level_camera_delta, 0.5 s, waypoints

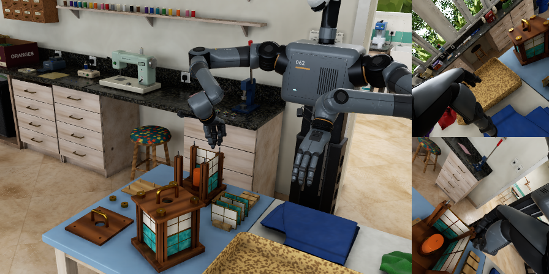R 55 599 1433, 16 99 -4, 45 -4 89, 14, tips 17 32 124, 25 62 125, 6 62 124, -13 40 66. L 325 542 1093, 0 100 0, 53 0 85, 96, tips 17 13 122, 29 -106 123, 6 -107 125, -18 -107 121. Base. Camera 824, 1 37 93, 100 -3 0

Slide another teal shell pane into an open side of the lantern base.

R569515375495501501501t500499500i500500500m500501500r500500500 L500500499500500500500 B500500500
